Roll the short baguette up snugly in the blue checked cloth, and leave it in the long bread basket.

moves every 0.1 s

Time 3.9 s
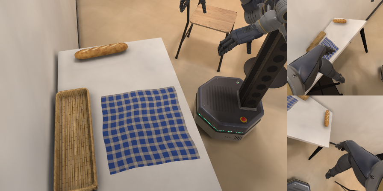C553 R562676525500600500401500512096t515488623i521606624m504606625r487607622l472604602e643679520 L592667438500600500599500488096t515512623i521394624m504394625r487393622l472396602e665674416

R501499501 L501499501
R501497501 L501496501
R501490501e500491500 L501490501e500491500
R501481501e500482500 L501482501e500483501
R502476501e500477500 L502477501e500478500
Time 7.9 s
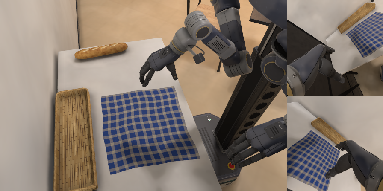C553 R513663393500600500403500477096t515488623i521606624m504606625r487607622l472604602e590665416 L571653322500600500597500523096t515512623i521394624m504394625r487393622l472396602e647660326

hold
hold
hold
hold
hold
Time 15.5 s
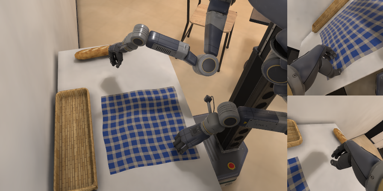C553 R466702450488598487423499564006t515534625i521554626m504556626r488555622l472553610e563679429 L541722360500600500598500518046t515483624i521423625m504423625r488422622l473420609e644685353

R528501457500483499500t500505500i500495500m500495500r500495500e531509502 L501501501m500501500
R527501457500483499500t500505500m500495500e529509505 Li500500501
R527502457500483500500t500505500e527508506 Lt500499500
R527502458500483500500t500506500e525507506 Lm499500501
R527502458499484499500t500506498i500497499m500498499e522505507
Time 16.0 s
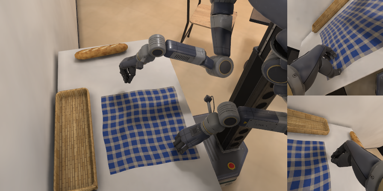C553 R481703426493599484407499536000t515540625i521551626m504551626r488551622l472553610e579684431 L541722360500600500598500518045t515483624i521423625m504423625r488422622l473420609e644685353

R527501457499484499500t501508497i500495498m500498499e520504507
R527501457500483500500t500503499i500497499m500499500e518504506
R527502457500483500500t500504499m500499500e516503505 Lm500499500
R527502457500483500500i499497499
R527501457499483500500t500503499i499497499
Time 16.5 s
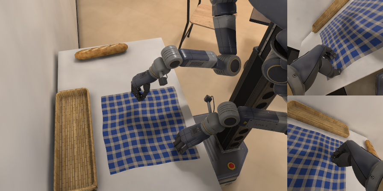C553 R496704401499599483400499504000t515541624i521551626m504550625r488551622l472553610e589686435 L541722360500600500598500518044t515483624i521423625m504423625r488422622l473420609e644685353

R527502458499484500500
R524507462500486500500
R520515470500488500500 Lt499500500
R513521481499492499500t501503499e505504507
R506525492499496499500e503505508
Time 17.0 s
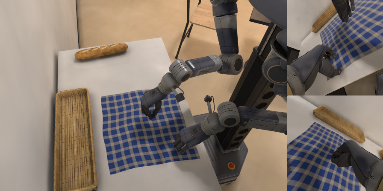C553 R506712385503598483402500482000t515541624i521551626m504550625r488551622l472553610e593687438 L541722360500600500598500518044t515483624i521423625m504423625r488422622l473420609e644685353

R502522498
R500513501 Lt500501500
R500506501t500499500i500502500m500504501r499504500l499504501 Lm501499500
R501503501t500485501i501517502m499518502r499519502l498515503
R501502501t501473501i501529501m500529502r499530501l498527501
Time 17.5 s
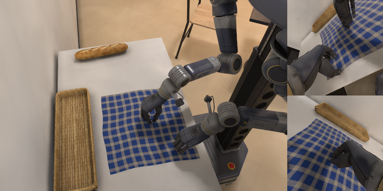C553 R507718384503598483402500482012t515533625i521560627m504560627r486562623l470563612e593689441 L541722360500600500598500518045t515483624i521423625m505423625r488422622l473420609e644685353

Rt500469500i500528500m500529500r500531499l502525499
Ri499518498m501518498r501519498l502519497
Ri499511498m500511498r501509498l502510498 Lm499500500
Rl501505499 Li500499500
Rl501503499
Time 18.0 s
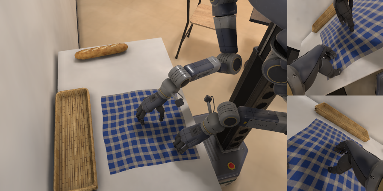C553 R507718384503598483402500482065t515507625i521587625m504587625r487588621l473588609e593689441 L541722360500600500598500518045t515483624i521423625m504423625r488422622l473420609e644685353

hold
R500499502l500502500 Lm500501500
hold
Lt499501500
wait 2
R501492501 Lt500501500
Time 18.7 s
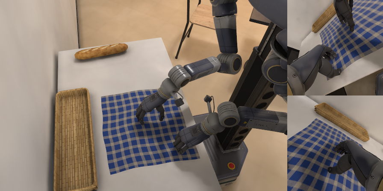C553 R507718384504598483402500482066t515506625i521587625m504587625r487588621l472590609e593690441 L541722360500600500598500518045t515483624i521423625m504423625r488422622l473420609e644685353

R501484502
R503478506
R507475513t500503500i500495500m500496500r500495500l500495500
R512480523t500510500i500489500m500490500l500489500
R517489533t500503500i500498500m500499500r500494500l500495500
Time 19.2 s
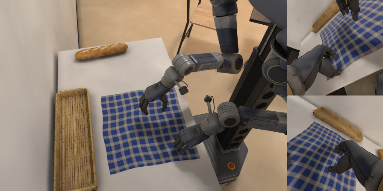C553 R510707392503598483402500482054t515512625i521580625m504581626r487583621l473582609e594689442 L541722360500600500598500518045t515483624i521423625m504423625r488422622l473420609e644685353

R520496540i500498500m500498500l500499500e496524547
R521499542501500500500t500503500i500497500m500496500r500495500l500498500e483529564 Lm500499501
R522502541502500500500t500503500m500495500e475523569
R522505539504500500500t500504500m500496500e474515568 Lt500501501m500499500
R522510537508500501500e476506560 Lm500499500
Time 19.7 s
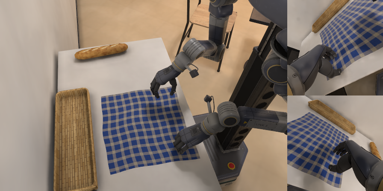C553 R522708414501599487402499482048t515515625i521577625m504577626r487578621l473579609e586701475 L541722360500600500598500518046t515483625i521423625m504423625r488422622l473420609e644685353

R521513533511500501500t501507499i500496500m500497499e482500548
R516512523510500501500t500501500i500499500m500499500e489498531
R510509515507500501500t500501500e495498517
R506505507504500500500i500502500m500501500 Lt501501500
R502502503 Li500501500
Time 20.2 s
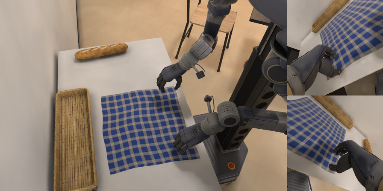C553 R528712423500600500402500482044t515517625i521577625m504576625r487578621l473579609e580701491 L541722360500600500598500518045t515483625i521423625m504423625r488422622l473420609e643685353

Lt501501499
hold
hold
Lm500501500
R501500500
Lt500499500
hold
Lm500499500
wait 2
R495497505t500492500i500508500m500508500r500507500l500508500 Lt500500501
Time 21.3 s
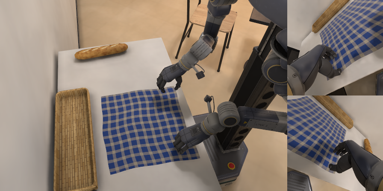C553 R528713423500600500402500482044t515517625i521577625m504577625r487578621l473579609e580701491 L541722360499600500598501518045t515483624i521423625m504423625r488422622l473420609e644685353

R487493511t500485500i500514500m500515500r500514500l500514499
R478489518499503500500 Lt499500501
R471487523499506501500r500507500
R467489527499510501500
R465492528498514501500i500501500
